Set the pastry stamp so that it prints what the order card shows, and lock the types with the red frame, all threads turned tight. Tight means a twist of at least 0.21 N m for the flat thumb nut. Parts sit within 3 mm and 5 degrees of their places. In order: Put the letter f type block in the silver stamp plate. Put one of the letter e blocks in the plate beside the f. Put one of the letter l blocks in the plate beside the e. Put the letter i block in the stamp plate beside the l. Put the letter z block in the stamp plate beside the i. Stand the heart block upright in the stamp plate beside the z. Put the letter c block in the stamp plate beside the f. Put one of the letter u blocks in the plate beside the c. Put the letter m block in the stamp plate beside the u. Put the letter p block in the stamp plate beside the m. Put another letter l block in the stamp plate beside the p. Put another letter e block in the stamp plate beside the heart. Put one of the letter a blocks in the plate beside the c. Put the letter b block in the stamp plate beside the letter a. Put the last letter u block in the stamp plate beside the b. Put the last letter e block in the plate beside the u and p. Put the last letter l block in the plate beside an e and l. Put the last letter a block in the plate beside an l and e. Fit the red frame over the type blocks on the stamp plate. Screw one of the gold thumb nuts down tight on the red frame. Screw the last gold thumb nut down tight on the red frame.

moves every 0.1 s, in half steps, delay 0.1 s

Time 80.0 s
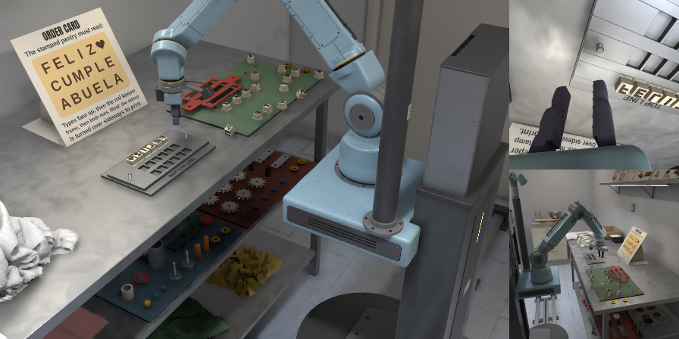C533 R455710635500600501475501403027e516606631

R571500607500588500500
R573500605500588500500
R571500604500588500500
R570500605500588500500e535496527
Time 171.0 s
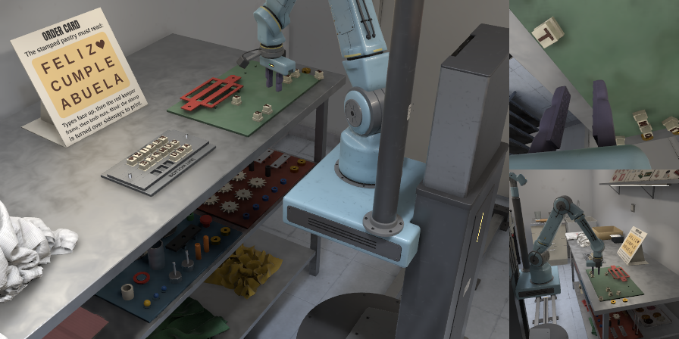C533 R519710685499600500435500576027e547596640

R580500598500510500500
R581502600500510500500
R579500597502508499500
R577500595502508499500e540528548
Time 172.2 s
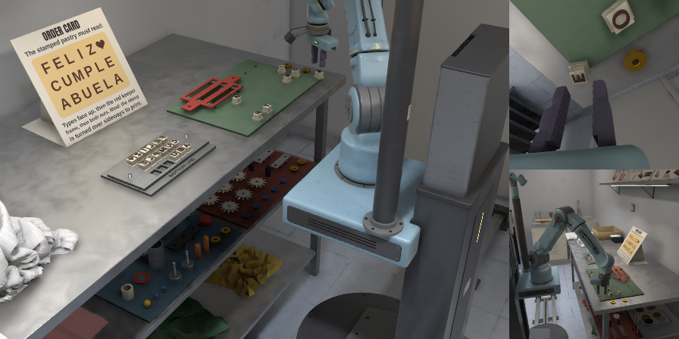C533 R549712720499600499445500583027e562608660

hold
R503506498501502502500
R505514494503504501500
R505522494
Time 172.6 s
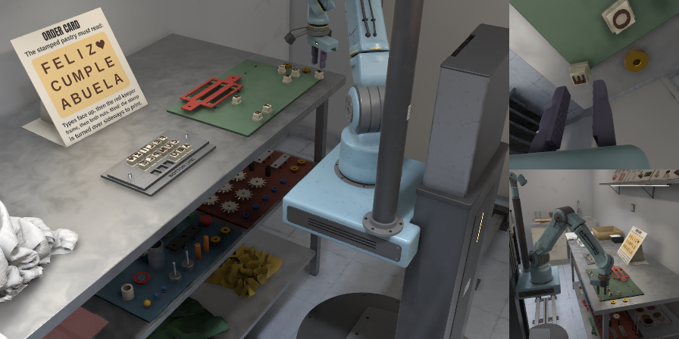C533 R550714719499600501446499584027e562608660

R501526497500502500500
R502526499
R503522498500500500496
R502516496
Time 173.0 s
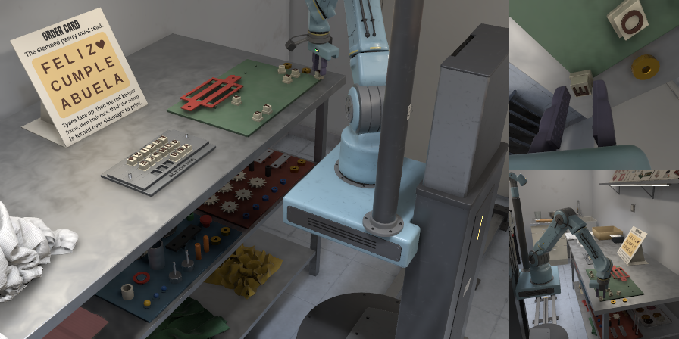C533 R550718719499600500447499584024e562610662

R502508496
hold
hold
R500500500500500500487
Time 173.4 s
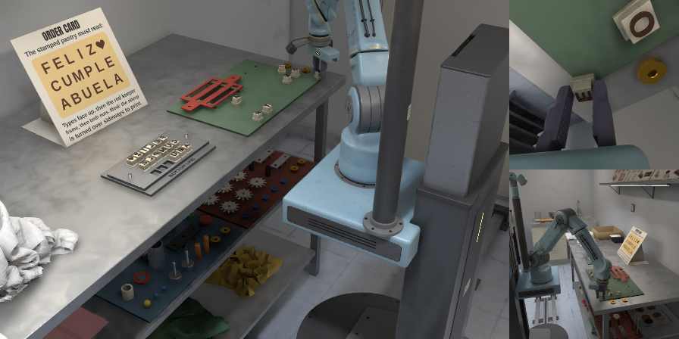C533 R550719718499600500447499584023e562610662

hold
hold
hold
hold
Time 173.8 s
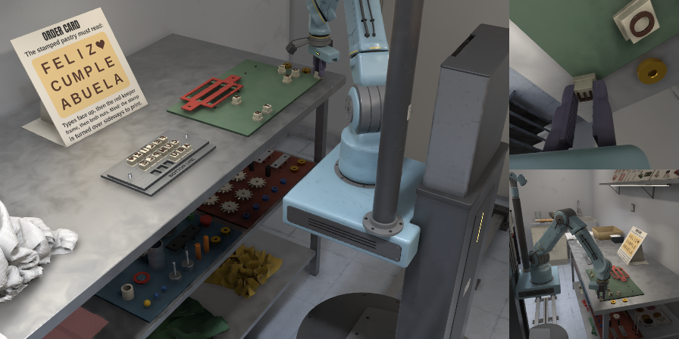C533 R550719718499600500446499584017e562610662

hold
R500490500
R500478500
R499462498
R495456496
R485462481500498500500
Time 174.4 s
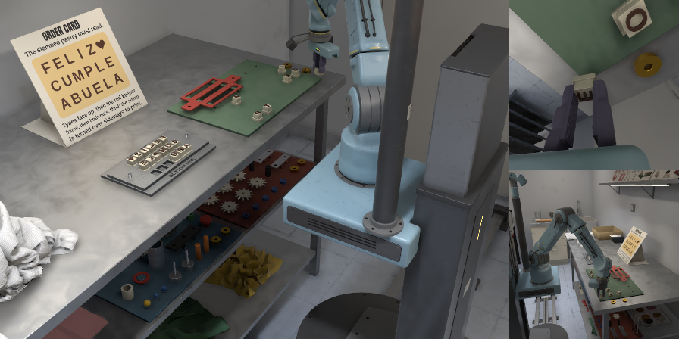C533 R550712718499600501447499585017e562607658

R469472463500496500500
R449484440500494500500
R436494425500492500500
R427500415500492500500e472474456
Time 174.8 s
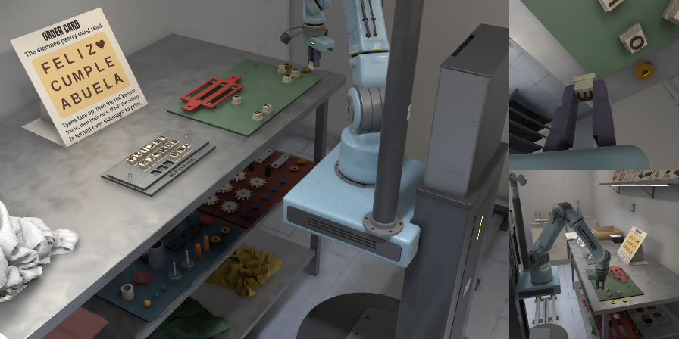C533 R540708706499600501443499582017e557601650

R425500408500492500500
R425500408498490501500
R422500408497490499500
R421500406499490498500
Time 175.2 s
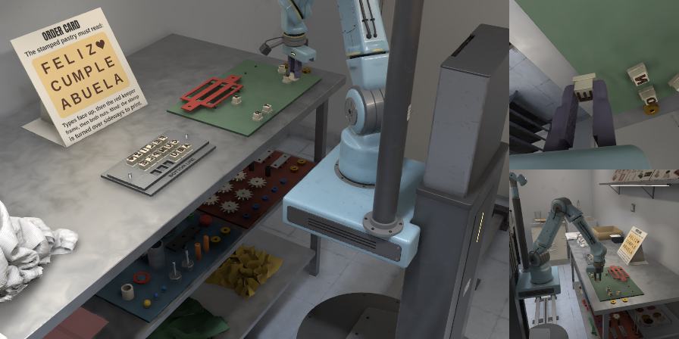C533 R525709689498600501438499578017e550596640

R421500406500490500500
R424498407500492500500
R424500407498492501500
R421500406498490501500e467494467
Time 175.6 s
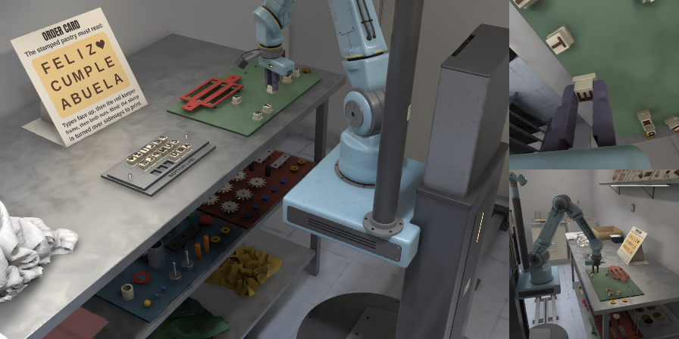C533 R508708668499600501433499574017e541593630

R422500408500490500500e466498468
R422500408500490500500
R424500407500490500500
R422500408500490500500
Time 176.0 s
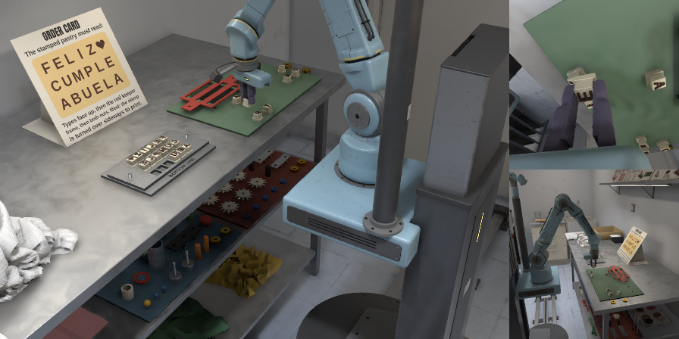C533 R490708648499600501427499569017e533593622

R422500408498490501500
R424500407498490501500
R422500408500490500500
R422500408500490500500e454518468
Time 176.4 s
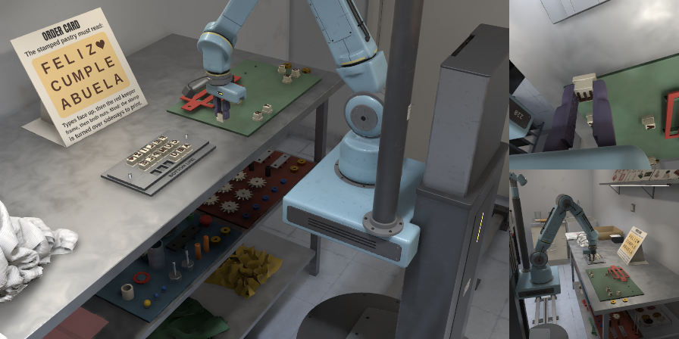C533 R473708628499600500423499563017e523595613

R423500410500490500500e454520471
R425500408498492501500
R426500410498492501500
R434500419500492500500
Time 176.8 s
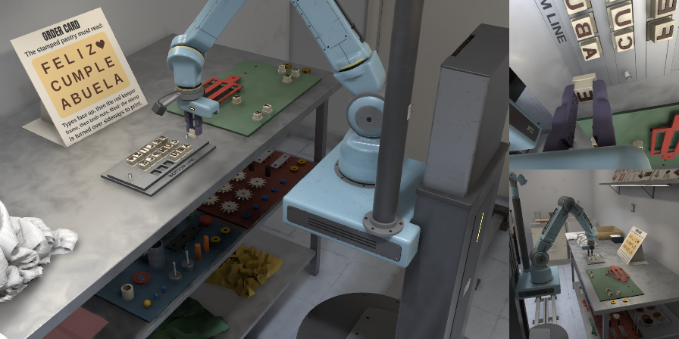C533 R456708607499600500419499558017e512600606

R446502435500492500500
R461504454
R479510476
R493518490500498500500
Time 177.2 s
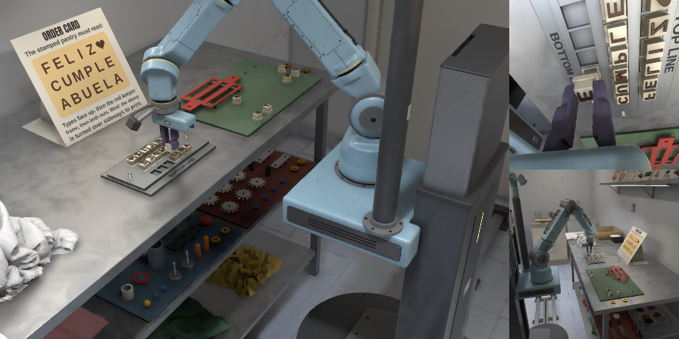C533 R445709595499600500416499554017e506604601

R498524497
R500522500
R501518502
hold
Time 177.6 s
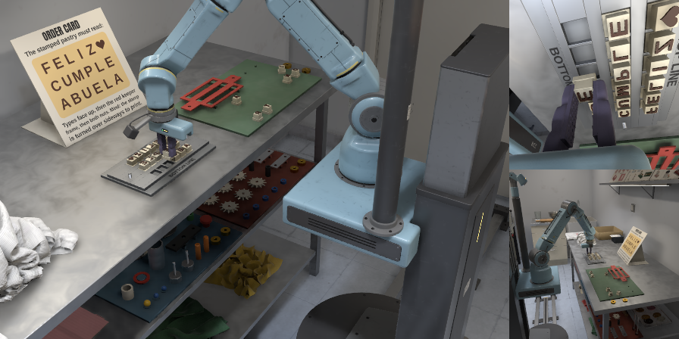C533 R445714594499600500416499554017e503607600

hold
R500500500
hold
hold
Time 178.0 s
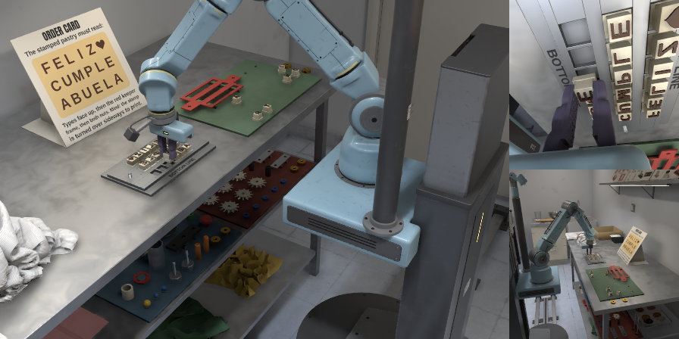C533 R445715594499600500416499554017e503607601

R500502500
R499508503501502502500
R499510503
R500510500
R500510500
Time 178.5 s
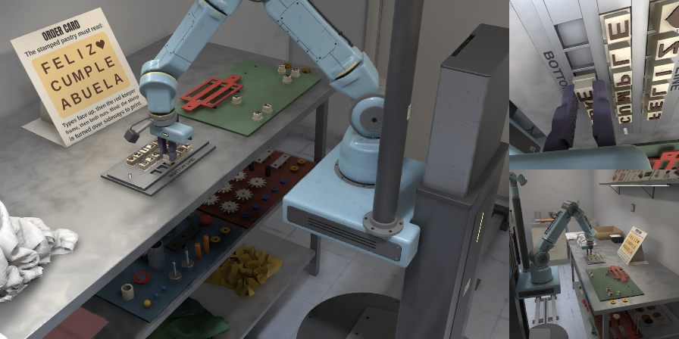C533 R445716595499600501416499554017e502607600

R500510500
R502508499
R502510499
R500506500
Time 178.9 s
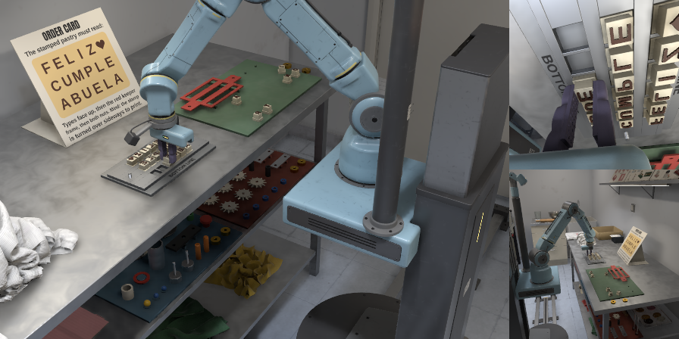C533 R445718594498600500416498554017e501608600

hold
hold
R500500500500500500510
R500500500500500500506
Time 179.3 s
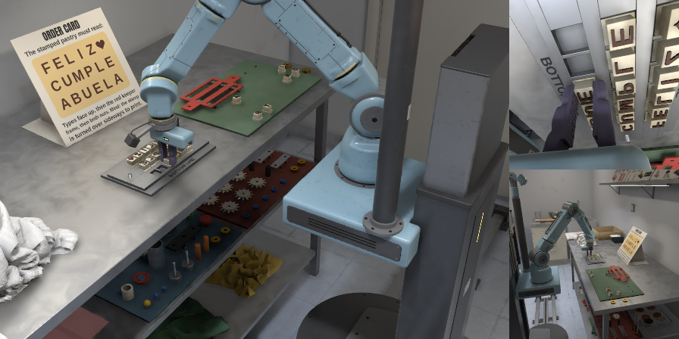C533 R445719594499600500416499554021e501609600

hold
hold
hold
hold
R498490501
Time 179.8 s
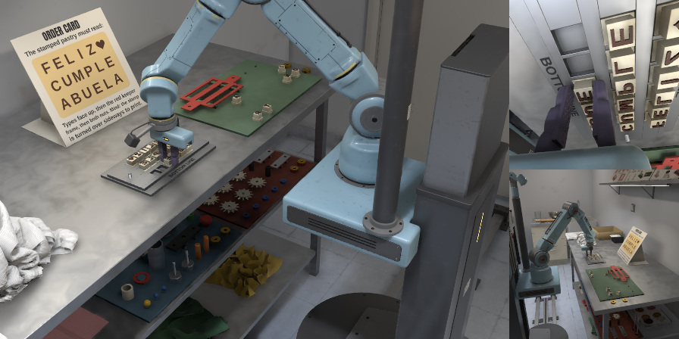C533 R445718594499600500416499554023e501609600

R498478504
R499468506
R503466508500498500500e521484512
R512472521500496500500
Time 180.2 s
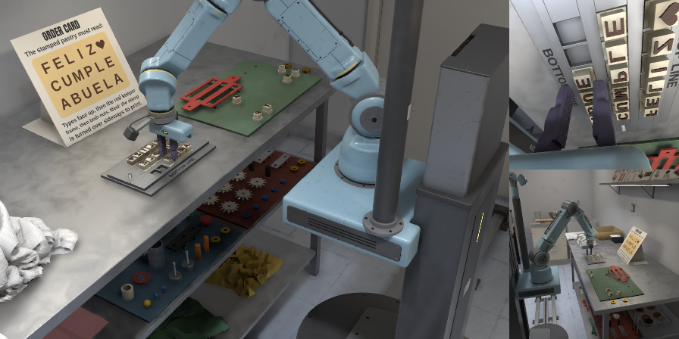C533 R445712595498600500416498554023e504606601

R524482542500494500504
R540490565500492500500
R551496589500490500500
R557500601500488500500
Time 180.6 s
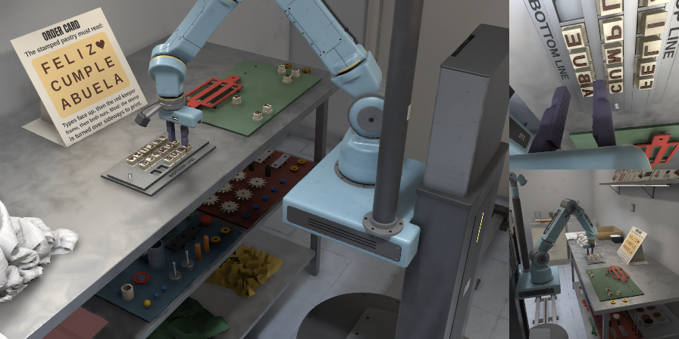C533 R453710609498600500413498549027e511602609

R558502606499486498500
R560500609499486498500
R559500610500486500500e545492561
R558500606500486500500
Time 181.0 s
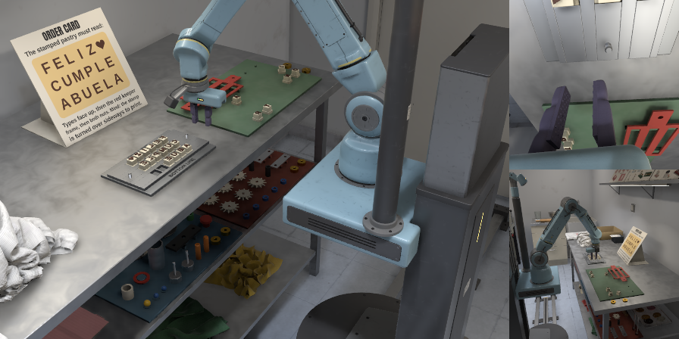C533 R466710633499600500408499539027e520599621

R558500608500486500500
R559500607500486500500
R559500607502486499500
R559500610502486499500
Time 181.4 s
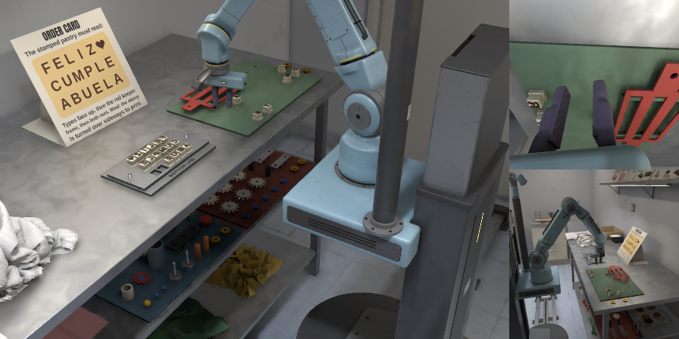C533 R479710656499600500404499528027e530599633

R558500608500488500500
R560500609500488500500e544514557
R560500609500486500500e545518559
R560500609500486500500e542520554
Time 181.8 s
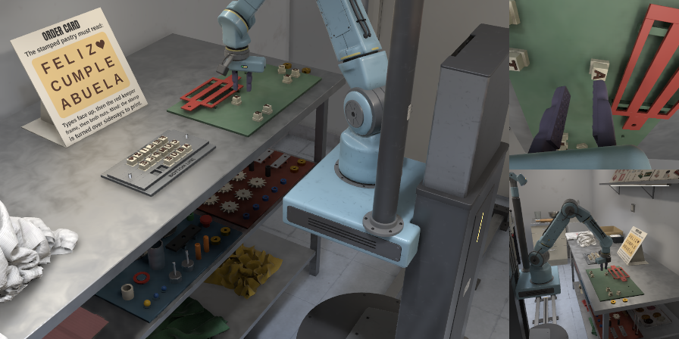C533 R493710680499600499402499518027e539602645

R558502606502486499500e538522552
R559500607502486499500
R559500610500486500500
R558502608500486500500
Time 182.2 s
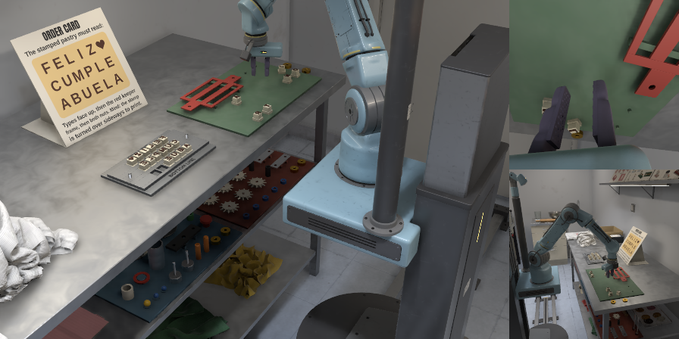C533 R506710704500600499400500508027e548608657

R558502606500486500500
R551502591501488502500
R543502577503490501500
R528506551502494499500
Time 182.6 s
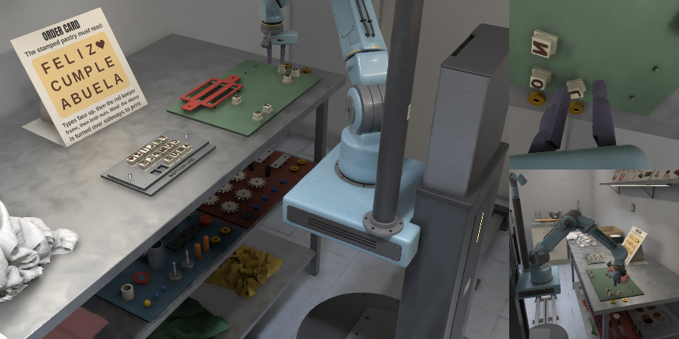C533 R517710724499600499400499498027e554615666

R516508530
R506506513500498500500
R502504503
hold
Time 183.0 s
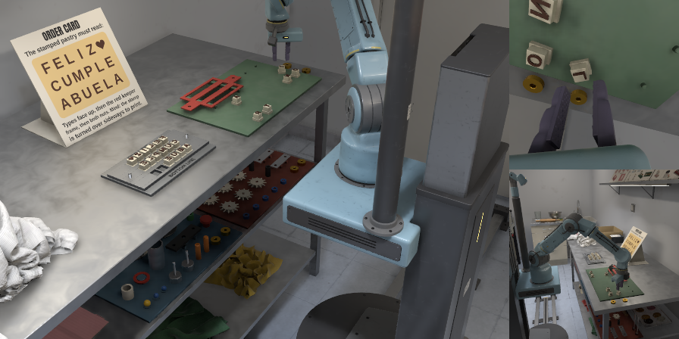C533 R519712728500600499400500496027e554618669

hold
hold
R502506499500502500500
R505514497
R505522497501502502500
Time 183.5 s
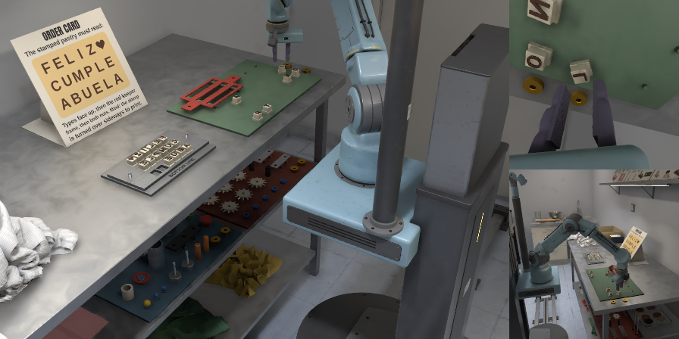C533 R520713728500600499400500497027e555618669

R503524498
R502526499e504512509
R503524501500500500496e504512509
R504516499e502508506
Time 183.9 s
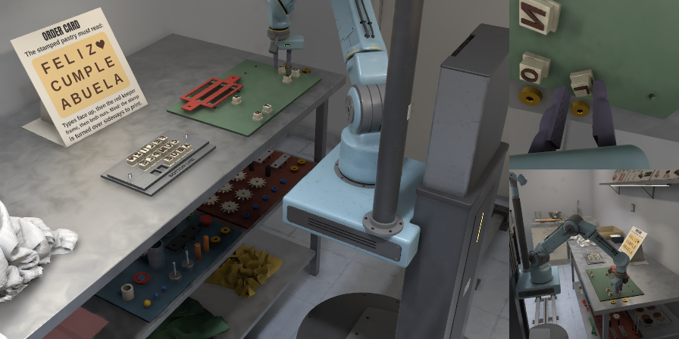C533 R521719727499600500400499498026e555621671

R504506499e501502502
Re501502502
hold
hold
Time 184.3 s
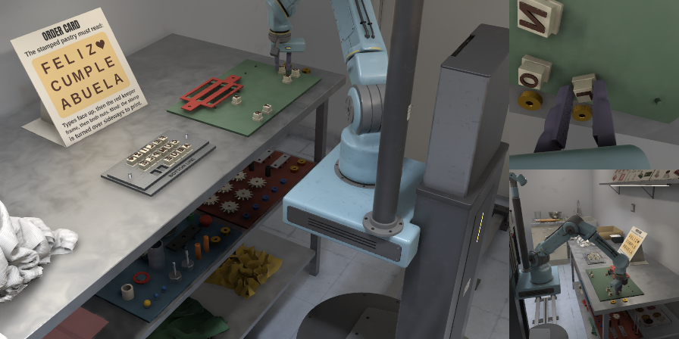C533 R521719727499600500400499498023e556621671

R500500500502500499487
hold
hold
hold
hold
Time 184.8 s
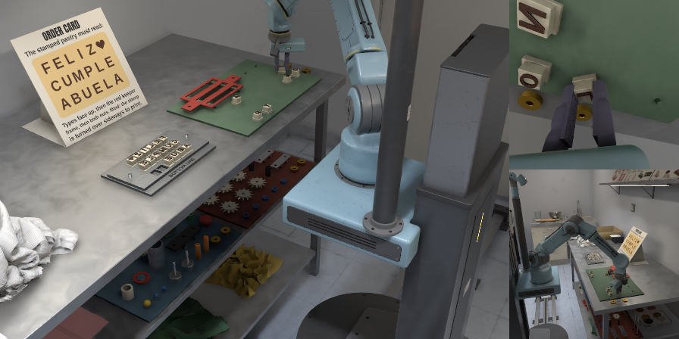C533 R521719727499600500400499498017e555621671

hold
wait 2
R500490500
R500476500
R499462498
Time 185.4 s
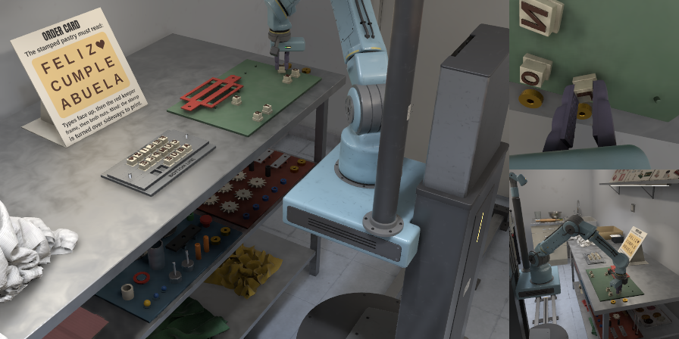C533 R521716727499600500400499498017e555620670

R495458493498496501500
R486462476498488501500
R477472455500478500500
R460486428500462500500
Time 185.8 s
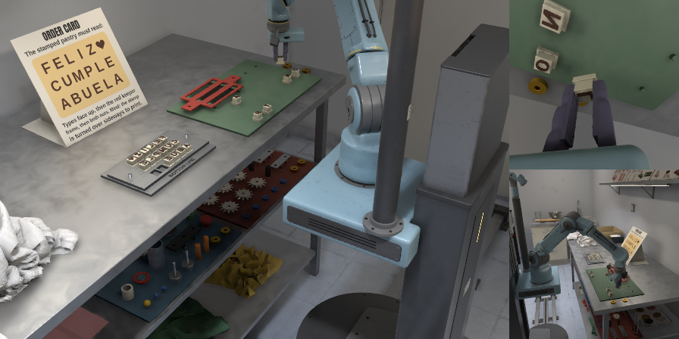C533 R518709722499600500401499489017e556614665

R450496406499452498500e491466465
R444500393499446498500e488468465
R440498388500442500500e483468461
R438500385500440500500e478472461
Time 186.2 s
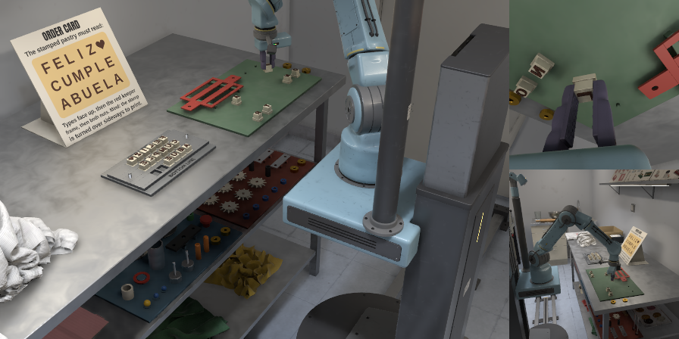C533 R506709700500600500413500450017e552607657

R441500385500442500500e476478465
R441500385500442500500
R440498388500442500500
R439500387500440500500
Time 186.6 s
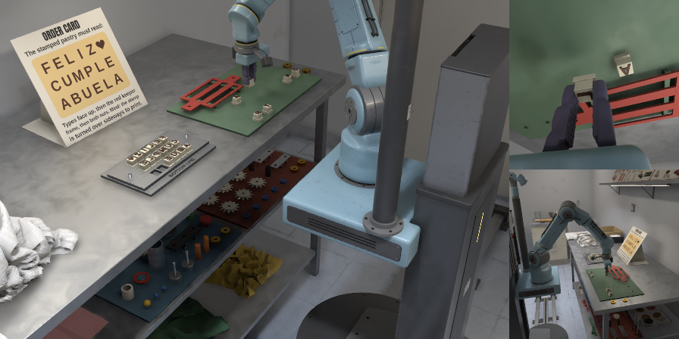C533 R493708675500600500444500417017e546602649

R441500385498440501500
R439500387498442501500e463498477
R439500387500442500500e458502481
R439500387500442500500
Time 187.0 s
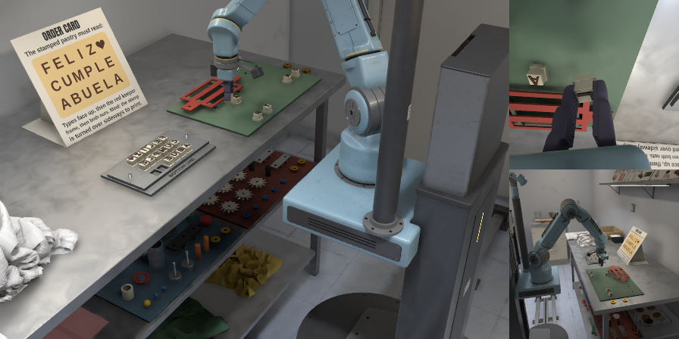C533 R477709647500600500491500400017e537602644

R440500388500442500500
R442500387500442500500
R441500385500442500500
R440500388498442501500
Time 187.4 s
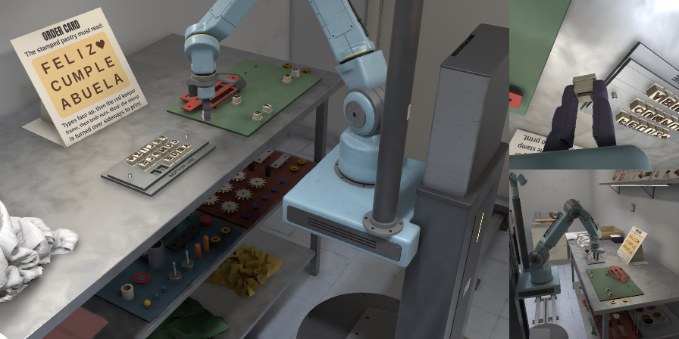C533 R466709625500600501530500405017e525604637

R439500387497440499500e435528477
R439500387499442498500e433534473
R442500392500444500500e434532468
R448500400498448501500e439530464
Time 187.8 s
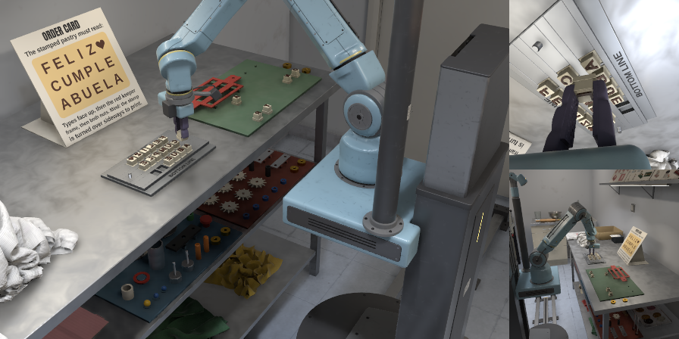C533 R451708598501600500572499431017e510610631

R458502417498458501500e450526469
R471506444500472500500e465522478
R485510471500486500500
R493518490498494501500
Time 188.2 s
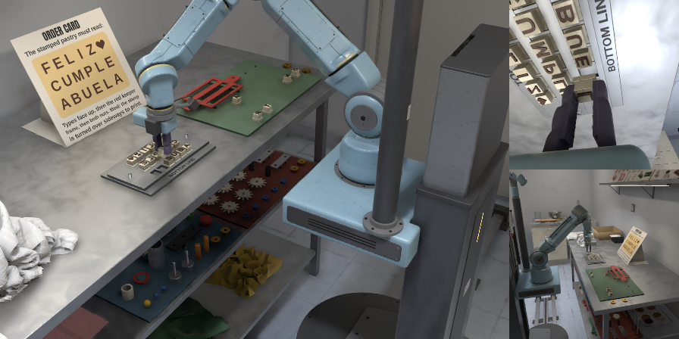C533 R445710588501600500583499445017e502615626

R498524497
R500524500
R500520500
hold
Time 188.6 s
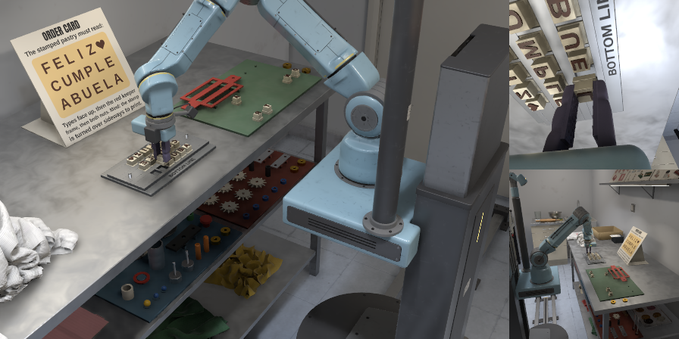C533 R445715587501600499584499445017e499618626

hold
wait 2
R500502500
R500504500503500501500
R497508499
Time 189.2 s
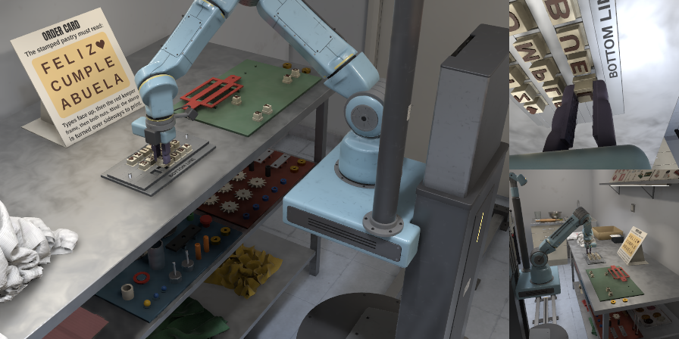C533 R445715587501600500584499445017e499618625

R497508499
R500508500
R502508499
R499510498
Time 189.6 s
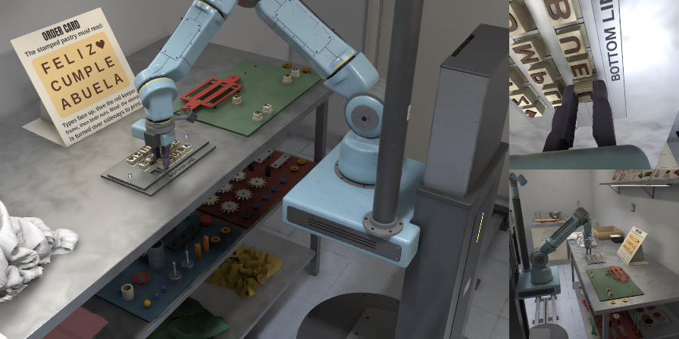C533 R445717587501600501584500445017e498619625

R500510500
R500510500
hold
R500502500
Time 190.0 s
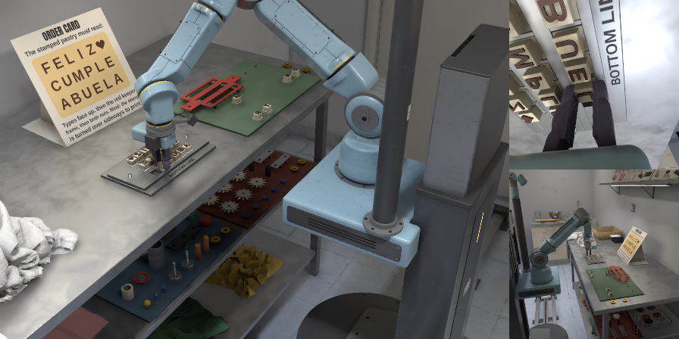C533 R445719587501600501584500445017e497620625

hold
hold
R500500500500500500510
R500500500500500500506
hold
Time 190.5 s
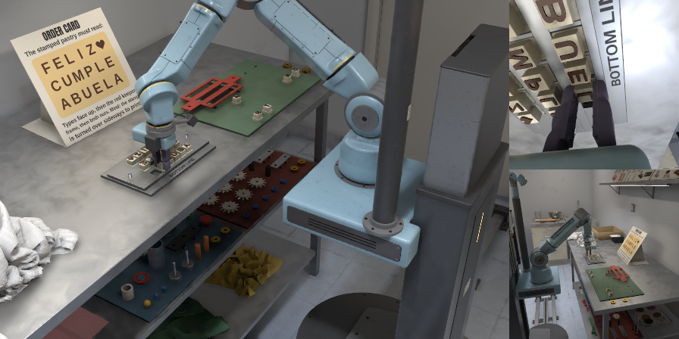C533 R445719587501600501584500445024e497620625

hold
hold
hold
R502490499
R503478498
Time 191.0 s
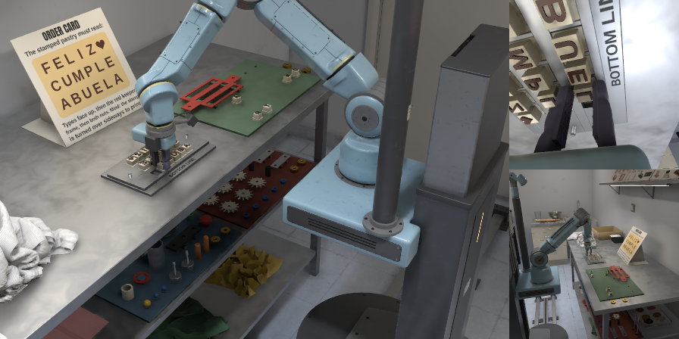C533 R445719587501600501584500445023e498619625

R504468499
R505464507
R511470524
R519480545500500500504
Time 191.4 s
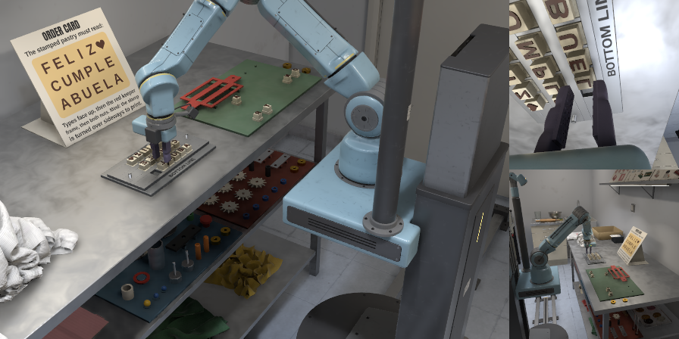C533 R446711589500600501584500445023e502615626

R533492569e542484547
R543498591
R553500605
R556500610
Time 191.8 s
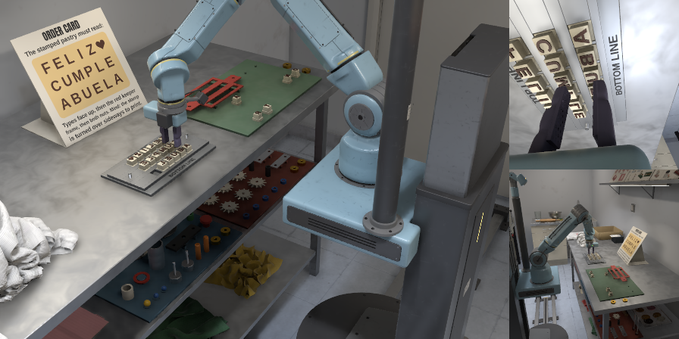C533 R454710605500600501584500445027e513611636

R557500611
R556500610
R558500608500502500500e571494551
R556500607
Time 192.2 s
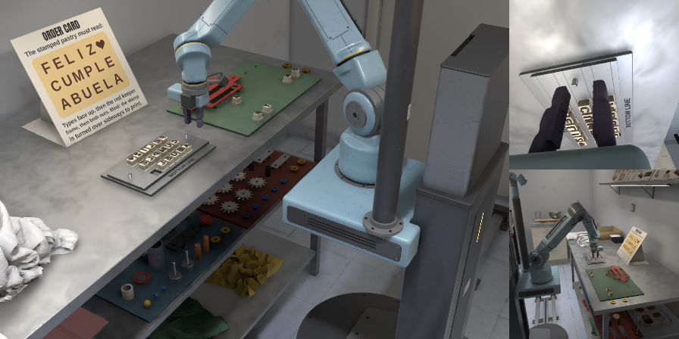C533 R467710629500600501584500445027e529608647

R557500611
R556500610
R556500610
R554500606
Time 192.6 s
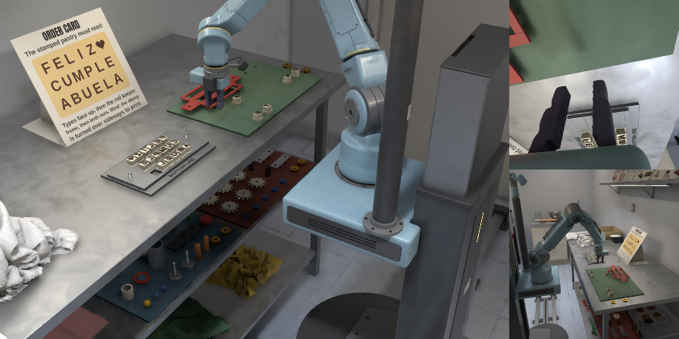C533 R481710656501600501583500445027e543608655

R549502595
R540504577e542514529
R527506554500500500500e530514523
R516508530
